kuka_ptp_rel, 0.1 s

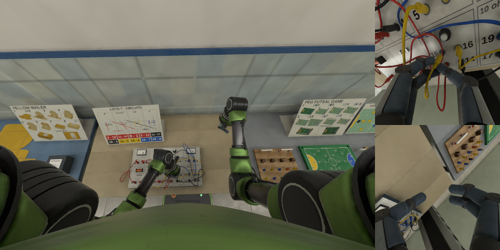R joints 1 5 105 11 -107 124, 445 -261 257, -31 -40 -86, -41 -76 50, 39, tips 0 -29 130, 12 28 131, -12 28 131. L joints -25 -21 100 30 -89 91, 242 109 88, -9 23 -97, -43 -89 -17, 0, tips 0 7 143, 12 -13 147, -12 0 143. Torso joints 836. Base. Head 0 62. Camera 95 0 1024, 47 0 -88, 0 -100 0

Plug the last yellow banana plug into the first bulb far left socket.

R: GRIP(39.4)
L: PTP_REL {A1 0.17, A2 -0.06, A3 -0.22, A4 0.23, A5 0.30, A6 -0.41}
